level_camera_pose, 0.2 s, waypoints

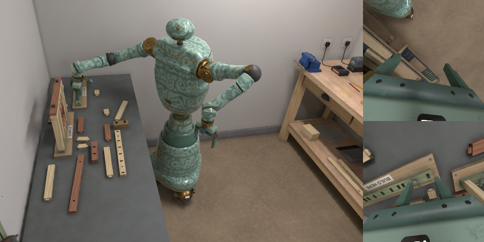R -607 1101 1688, -10 100 -1, 7 0 -100, 56. L 206 1092 1291, 0 100 0, 76 0 -65, 110. Base. Camera 2021, 4 60 80, 100 -7 0
R348775672490600499507500400056 L551773573500600500576500435110 B500500500

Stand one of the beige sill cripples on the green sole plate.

R362775640445583495510500401056 B500500499
